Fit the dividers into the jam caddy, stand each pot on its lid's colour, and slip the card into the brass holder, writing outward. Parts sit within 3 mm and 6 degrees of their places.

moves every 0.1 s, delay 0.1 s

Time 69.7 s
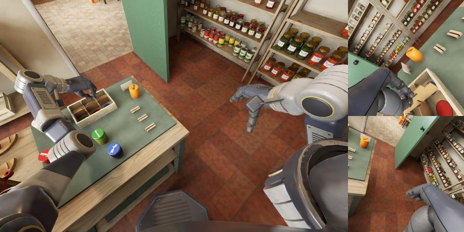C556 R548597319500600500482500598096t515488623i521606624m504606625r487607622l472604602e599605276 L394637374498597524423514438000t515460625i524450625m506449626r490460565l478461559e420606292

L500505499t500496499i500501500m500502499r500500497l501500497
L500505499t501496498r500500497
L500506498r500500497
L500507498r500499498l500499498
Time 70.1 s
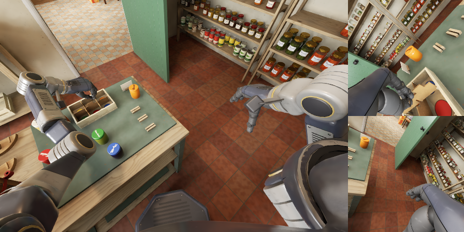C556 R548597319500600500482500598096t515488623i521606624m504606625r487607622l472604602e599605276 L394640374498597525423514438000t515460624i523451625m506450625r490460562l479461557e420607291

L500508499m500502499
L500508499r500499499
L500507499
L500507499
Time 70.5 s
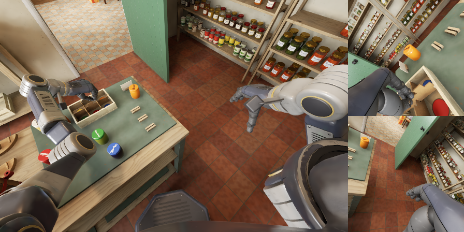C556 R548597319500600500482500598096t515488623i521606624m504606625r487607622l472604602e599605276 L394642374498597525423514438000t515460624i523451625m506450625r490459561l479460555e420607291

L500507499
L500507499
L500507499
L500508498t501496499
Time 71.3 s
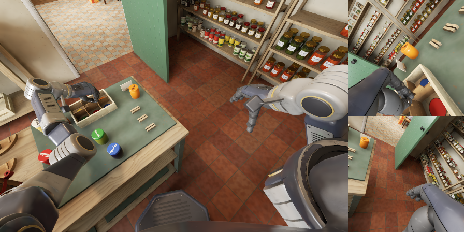C556 R548597319500600500482500598096t515488623i521606624m504606625r487607622l472604602e599605276 L394646375497597525423514438000t514457623i523453624m507450625r490459561l479460555e420608290

L500513498t502489495i499503498m498506497r500499497l500499498
L500514497t501497498i500501499m498502499r500499497l500499498
Lt503492496i499505498m499505497l500499498
Lt504483491i497512495m499511494r499499498
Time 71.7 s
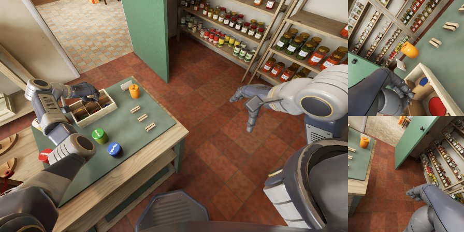C556 R554595318500600500482500598096t515488623i521606624m504606625r487607622l472604602e605604275 L399644373497597526423514437000t514455622i524451625m505449625r490458557l478458552e425606289

Lt505480489i496512495m499512493
L500512496499501500500t504484491i496510496m501509495l500500499
Lt502496498i498502499m502501500r500499498l500499498
Lt500506502i500499501m502496502
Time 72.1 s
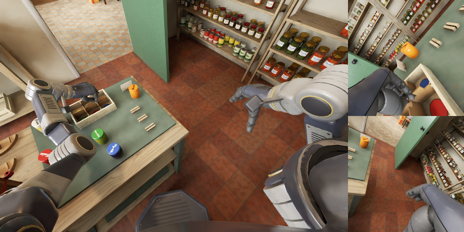C556 R554595318500600500482500598096t515488623i521606624m504606625r487607622l472604602e605604275 L399645373497596526423515438000t515449619i525456624m503455622r490457555l478458550e425606288

L499507496t500510503i501497501m502495503r500499499l500500499
L499497496r500501502l501501502
L500487497t498508502i501498501r500501504l501502503
L500478498t498508502m500496502r500501504l501502504
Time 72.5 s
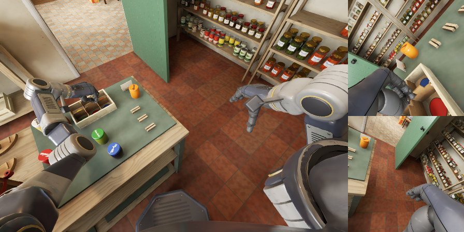C556 R548597320500600500482500598096t515488623i521606624m504606625r487607622l472604602e599605276 L394644374498597525423514438000t516451619i526453625m505454623r490458556l478458551e420608290

L501478499i501496501r500501503
L501488499t497508502r500501502
L500497499t497508502i501496501l501500501
Lt497508502m500495502r500500501
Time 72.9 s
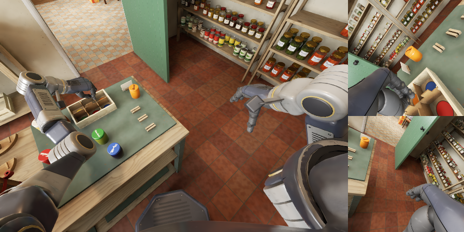C556 R549597319500600500483500598096t515488623i521606624m504606625r487607622l472604602e599605276 L394639374497597525423514438000t516452618i526452625m505454623r490459560l478460554e420607291

Lt497508502i502495502
L500497499500499500500t496511502i504493502m500492503l500500501
L500490499500498500500t496524504i505481503m499478506r500500502l500500502
L498483496499496499500t496536504i502469503m499463505l500501504e503496505
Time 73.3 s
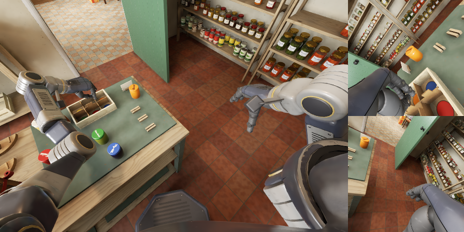C556 R549597319500600500482500598096t515488623i521606624m504606625r487607622l472604602e600605276 L394638374497597525423514437000t515457619i528447627m505450625r490458560l479460555e420607291

L492476493497492498500t499536502i499468501m500466501r500500502l500501504
L485476488496487498500t501524500i498480499m501477498r500500502
L477484482496485498500t501511500i497490498m501491498r500500502
L472494478495484497500t501502501i497496498r500500502
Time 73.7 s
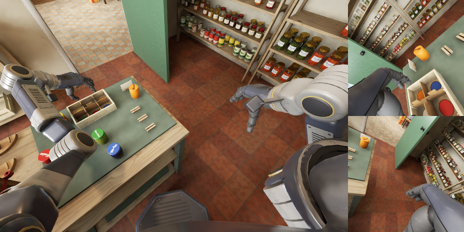C556 R548597319500600500482500598096t515488623i521606624m504606625r487607622l472604602e599605276 L388628369496598519436512424069t513496622i528413628m505411627r490459564l478461559e420606292

L470498478495483497500i497498498m501500499
L470500478495484498500t501499501r500501501
L470500477495484498500i499500499r500501501
L470499477495483497500i499500500
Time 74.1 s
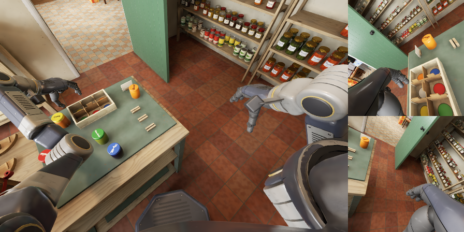C556 R549597319500600500482500598096t515488623i521606624m504606625r487607622l472604602e600605276 L376628361496599512455509411069t514496624i525412626m506411626r490459565l478461559e418608290

L470500477496483497500t501499500i499500500
L472502479496484498500m500501500
L474507480495484498500t501499501
L479510484496486498500
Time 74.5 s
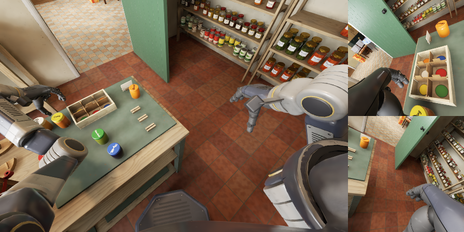C556 R548597319500600500482500598096t515488623i521606624m504606625r487607622l472604602e600605276 L362629350499600503482503402068t515495624i524412626m506412626r490460566l478461559e414608287

L488512490497491499500
L495510495498495500500t500499500
L499505498
L500501499500500500500
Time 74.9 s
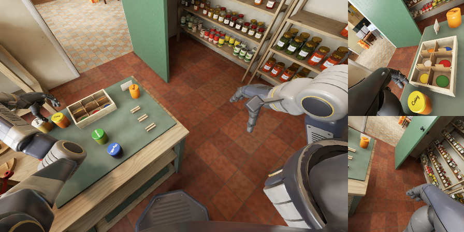C556 R549597319500600500482500598096t515488623i521606624m504606625r487607622l472604602e600605276 L358634347500600500492500400067t515494625i524412626m506412626r490460566l478461559e414610285

hold
hold
L500503500
L500509501
L499514500
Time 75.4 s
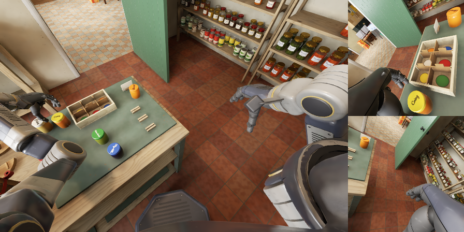C556 R549597319500600500482500598096t515488623i521606624m504606625r487607622l472604602e600605276 L358635348500600500491500400067t515494624i524412626m506412626r490460566l478461559e414610285

L499516500
L500515499
L501511499
L500505499
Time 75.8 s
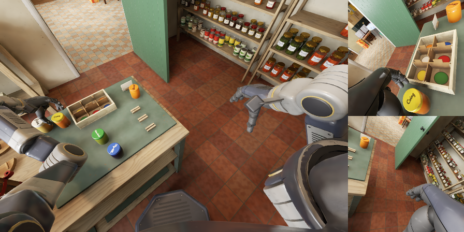C556 R548597319500600500482500598096t515488623i521606624m504606625r487607622l472604602e600605276 L358642348500600500491500400067t515494624i524412626m506412626r490460566l478461559e414612284

hold
hold
hold
Lt500495500i499503500m500505500
hold
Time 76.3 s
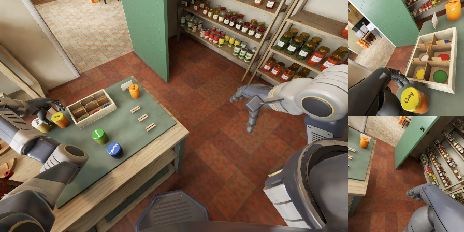C556 R548597319500600500482500598096t515488623i521606624m504606625r487607622l472604602e600605276 L358643348500600500491500400065t515493624i524412626m506413626r490460566l478461559e414612284

Li500503500m500505500
Lt500496500i500503500m500505500
Lt500496500i500503500m500505500
Lt500496500i500503500m500506500
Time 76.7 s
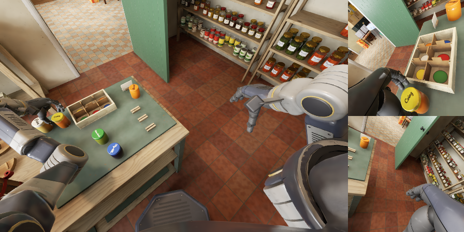C556 R548597319500600500482500598096t515488623i521606624m504606625r487607622l472604602e600605276 L358643348500600500491500400056t515488624i524416626m506419626r490460566l478461559e414612284

Lt500496500i500504500m500506500
Lt500496500i500504500m500506500
Lt500501500i500505500m500501500
Li500506500
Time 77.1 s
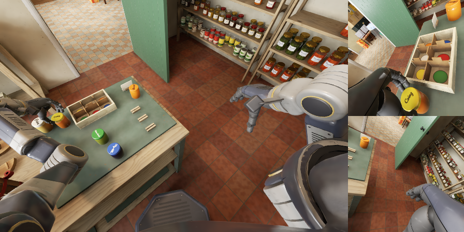C556 R548597319500600500482500598096t515488623i521606624m504606625r487607622l472604602e600605276 L358643348500600500491500400048t515486625i524420626m506424626r490460566l478461559e414612284

Li500506500
Lt500499500i500501499m501502499
Lt501493499i500502499m500504499
Lt501487499i499504499m500506498r500500497l501500498
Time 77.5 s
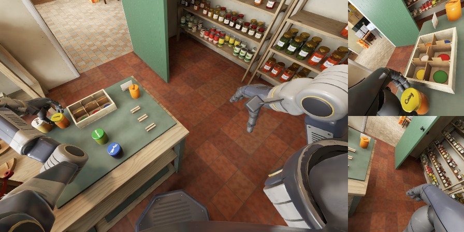C556 R548597319500600500482500598096t515488623i521606624m504606625r487607622l472604602e600605276 L358643348500600500491500400047t515487624i524424625m506425625r490460566l478461559e414612283

Lt501485498i499506499m500507498
Li499507499r500500497l501499497
L501496499i500508499m500508498r500500497
L501491499l500500498
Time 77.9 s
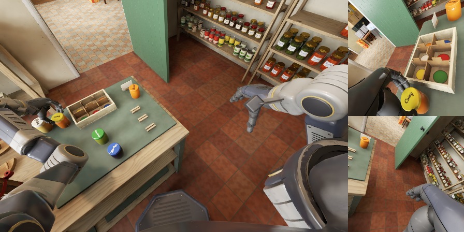C556 R549597319500600500482500598096t515488623i521606624m504606625r487607622l472604602e600605276 L358643348500600500491500400045t515485624i524424625m506425625r490460562l479460556e414612283

L500481500r500500497l500500498
L500470500e497489510
L501463500i499507499r500499497l500499498
L503461502
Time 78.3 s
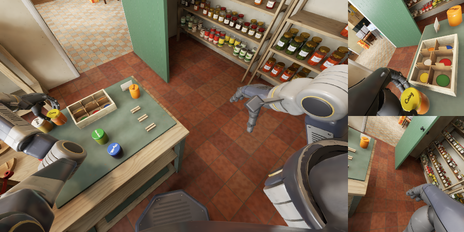C556 R549597319500600500482500598096t515488623i521606624m504606625r487607622l472604602e600605276 L358633348500600500491500400045t515485624i524424625m506426625r490460559l479460554e414610286

L508467510r500499498l500499498
L517478523
L523489530r499499498l500499498
L524497531
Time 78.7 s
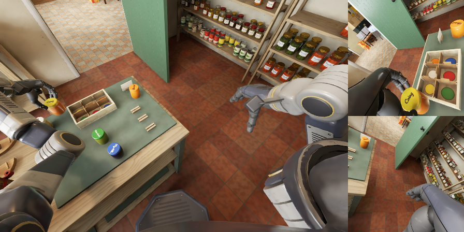C556 R549597319500600500482500598096t515488623i521606624m504606625r487607622l472604602e600605276 L365621357500600500491500400045t515485624i524424625m506426625r490458557l478459552e415603292

L519501525
L513502516
L507500508
hold
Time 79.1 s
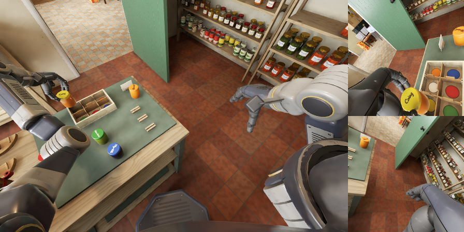C556 R548597319500600500482500598096t515488623i521606624m504606625r487607622l472604602e600605276 L370622365500600500491500400045t515485624i524424625m506426625r490458556l478458551e417602293

hold
hold
L500504499
L500510500
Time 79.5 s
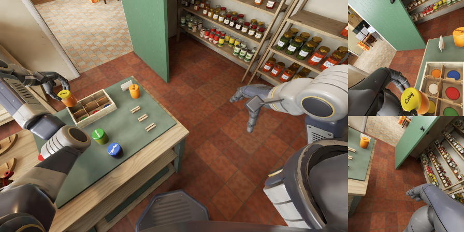C556 R549597319500600500482500598096t515488623i521606624m504606625r487607622l472604602e600605276 L371622365500600500491500400045t515485624i524424625m506426625r490458556l478458551e417602294

L500519499
L499526499
L500529499
L500526499
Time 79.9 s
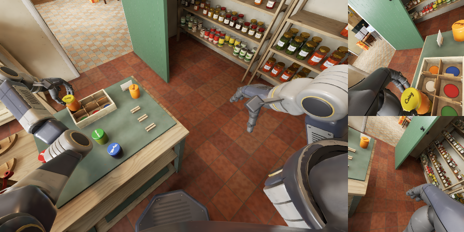C556 R548597319500600500482500598096t515488623i521606624m504606625r487607622l472604602e600605276 L370632366500600500491500400045t515485624i524424625m506426625r490458556l478458551e418605292

L500520498
L500513498
L501505499
hold
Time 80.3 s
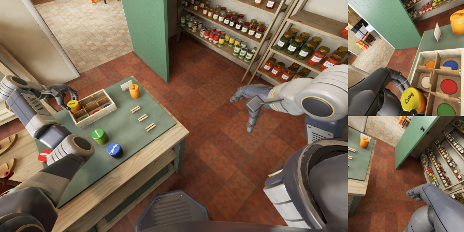C556 R549597319500600500482500598096t515488623i521606624m504606625r487607622l472604602e600605276 L370641365500600500491500400045t515485624i524424625m506426625r490458556l478458551e419608289

hold
L500499499
Lt500490499i499505500m500505499r500499500
Lt500497500i500502500m500502500
Lt500501500i500499500m500499500r500501500
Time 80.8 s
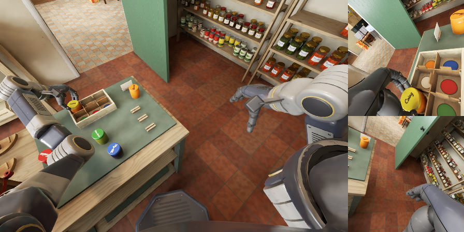C556 R548597319500600500482500598096t515488623i521606624m504606625r487607622l472604602e600605276 L370641366500600500491500400045t515485624i524424626m506426625r490458556l478458551e419608289

Lt500502500i500498500m500498500r500501500
Lt500503500i500497500m500497500
Lt500504500i500496500m500496500
L500500499t500508500i500490500m500489500r500501502l500502504
Lt500506500r500501506l500501503
Lt500503500r500501505l501502506
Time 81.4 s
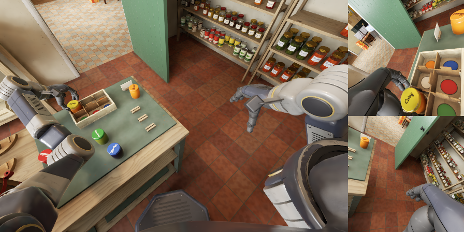C556 R548597319500600500482500598096t515488623i521606624m504606625r487607622l472604602e600605276 L370641366500600500491500400061t515493624i524416626m506417626r490459557l478459553e419608289

Ll501500503
Lr500499504l500500503
Ll500500502
L501498499
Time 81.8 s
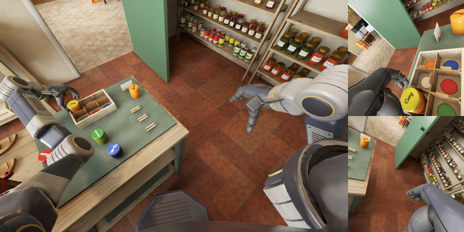C556 R548597319500600500482500598096t515488623i521606624m504606625r487607622l472604602e600605276 L370641366500600500491500400067t515494624i524412626m506413626r490459563l478460557e419608289

L501495499r500500502
L500491499l501500501
L500485499r500501501
L500481498l500501501
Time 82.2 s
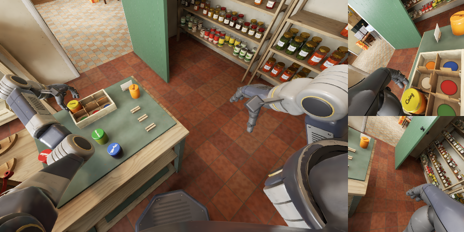C556 R548597319500600500482500598096t515488623i521606624m504606625r487607622l472604602e600605276 L371639366500600500491500400067t515494624i524412626m506413626r490459565l478460558e419608290

L501481497l500501501
L505483495e504497504
L515485485e513507498
L527488474e520518490
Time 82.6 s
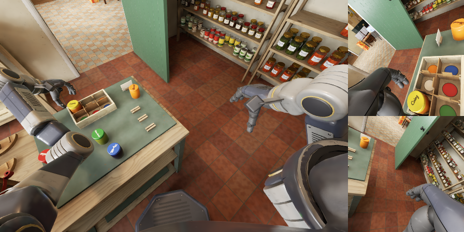C556 R548597319500600500482500598096t515488623i521606624m504606625r487607622l472604602e600605276 L371631365500600500491500400067t515494624i524412626m506413626r490460566l479461560e419606291

L534493466e525525483
L538497462
L539500461
L539501461
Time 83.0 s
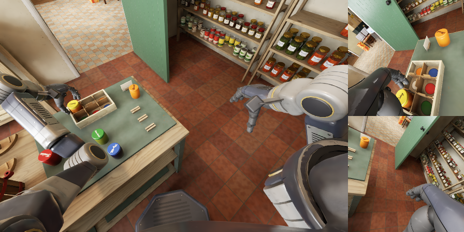C556 R549597319500600500482500598096t515488623i521606624m504606625r487607622l472604602e599605276 L387628349499600501491501400067t515494624i524412626m506413626r490460566l479461560e432620281

L539501462
L539501462
L536505464
L531509469
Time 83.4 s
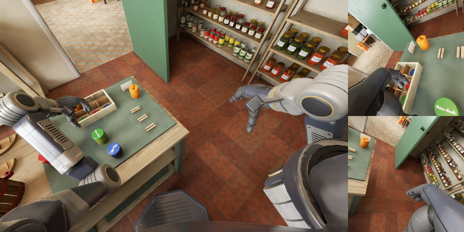C556 R548597319500600500482500598096t515488623i521606624m504606625r487607622l472604602e599605276 L404628333499600501491501400067t515494624i524412626m506413626r490460566l479461560e440629266

L520513480
L509514490
L503509496
hold
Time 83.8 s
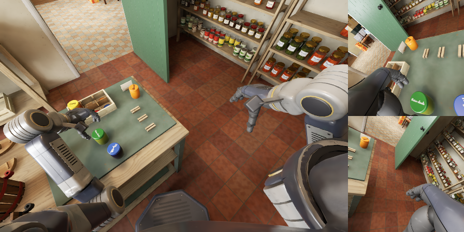C556 R554595318500600500482500598096t515488623i521606624m504606625r487607622l472604602e605604275 L417632324500600500492500400067t515494624i524412626m506413626r490460566l479461560e448630254

hold
hold
L499504500
L499510500
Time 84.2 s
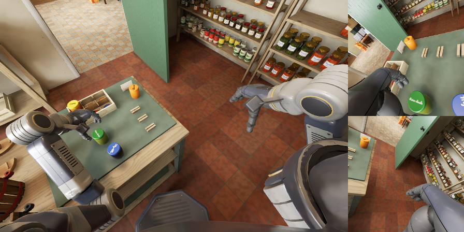C556 R548597319500600500482500598096t515488623i521606624m504606625r487607622l472604602e599605276 L411634326500600500491500400067t515494624i524412626m506413626r490460566l479461560e442632255

L499515499
L499517499
L500515499
L500511499
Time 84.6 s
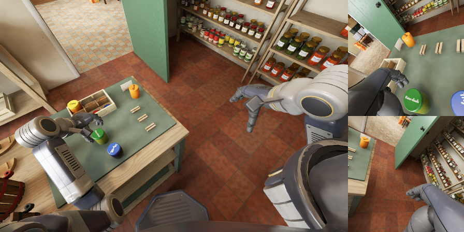C556 R548597319500600500482500598096t515488623i521606624m504606625r487607622l472604602e599605276 L411641326500600500491500400067t515494624i524412626m506413626r490460566l479461560e443633250

L500506499
hold
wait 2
Lt500495500i500504500m500505500
hold
